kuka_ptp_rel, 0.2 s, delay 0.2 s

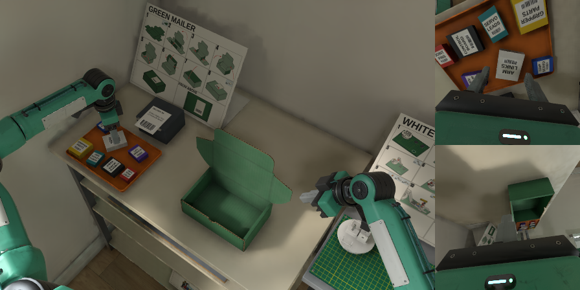R joints 85 30 -71 84 107 -75 -39, 665 -37 971, -1 62 -78, -100 0 0, 0. L joints 107 71 -111 79 96 -86 -23, 583 602 866, -1 1 -100, 50 86 0, 70. Torso joints 508. Base. Camera 81 -187 1896, 50 37 -78, 59 -81 0

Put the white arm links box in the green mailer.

L: PTP_REL {A1 -1.26, A2 -0.30, A3 -0.05, A4 -0.36, A5 0.06, A6 1.05, A7 -0.10}
